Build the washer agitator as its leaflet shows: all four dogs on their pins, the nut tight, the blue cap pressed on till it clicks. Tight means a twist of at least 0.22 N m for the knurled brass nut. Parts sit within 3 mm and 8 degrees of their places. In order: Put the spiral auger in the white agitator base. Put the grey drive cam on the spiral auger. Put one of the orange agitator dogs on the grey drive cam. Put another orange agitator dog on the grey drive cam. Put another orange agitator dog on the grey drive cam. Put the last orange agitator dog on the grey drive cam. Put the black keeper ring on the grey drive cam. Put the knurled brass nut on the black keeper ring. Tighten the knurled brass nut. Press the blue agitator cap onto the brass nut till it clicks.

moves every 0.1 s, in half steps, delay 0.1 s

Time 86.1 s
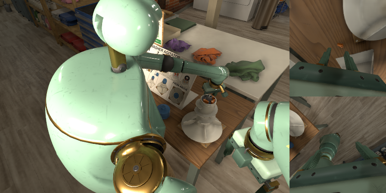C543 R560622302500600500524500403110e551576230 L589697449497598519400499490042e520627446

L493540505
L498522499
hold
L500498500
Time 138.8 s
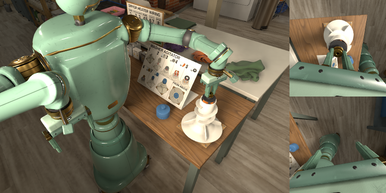C543 R439622334500600500428500430110e373576305 L572649408502600502406502465027e555609475

L501500498502610501500
L501500498502610501500
L501500498502608501500
L499500497502610501500
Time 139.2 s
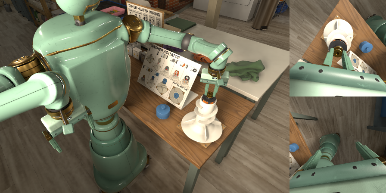C543 R439622334500600500428500430110e373576305 L572649408502600502409501542026e554613474

L499500497502610501500e499506497
L499500497502610501500e502496501
L499500497502608501500
L499500497502608501500e500500500
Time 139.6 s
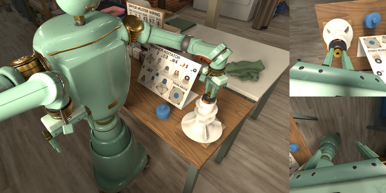C543 R440622334500600500428500430110e373576305 L572649408502600501467499594026e553615473

L496500498503610499500
L496500498503610499500e500500500
L496500498504610502500e501496498
L496500498504610502500
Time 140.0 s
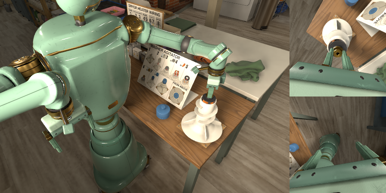C543 R440622334500600500428500430110e373576305 L572649407503600501543498590026e553616473

L497500501504610502500e500502500
L497500501502610501504e503494504
L497498501502610501500
L497498501502610501500
